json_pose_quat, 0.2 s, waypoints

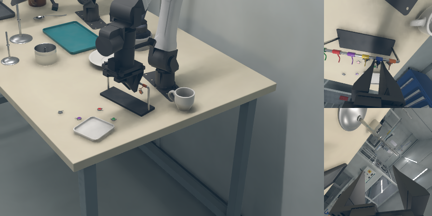R 351 -307 947, 96 24 -17, -9 79 60, 75. L 217 385 898, 7 2 -100, -31 95 -1, 17. Camera 837 1608 1696, -43 -73 -53, -87 49 3
{"right": {"position": [0.351, -0.307, 0.947], "rotation": [0.581, 0.157, 0.747, 0.283], "gripper": 0.075}, "left": {"position": [0.217, 0.385, 0.898], "rotation": [0.037, -0.156, 0.987, 0.003], "gripper": 0.017}}

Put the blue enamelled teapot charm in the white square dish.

{"left": {"position": [0.220, 0.385, 0.899], "rotation": [0.037, -0.156, 0.987, 0.004], "gripper": 0.015}}
